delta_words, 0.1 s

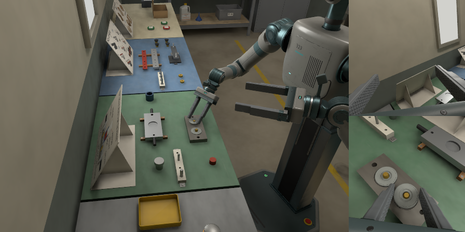R 111 931 1185, -46 77 -45, -70 0 71, 56. L 216 466 708, -91 7 41, 41 5 91, 128. Base. Camera 1829, 0 61 79, 100 0 0

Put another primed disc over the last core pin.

R down 6 away 1 close 10 L right 0 tipaway 0 B500500500
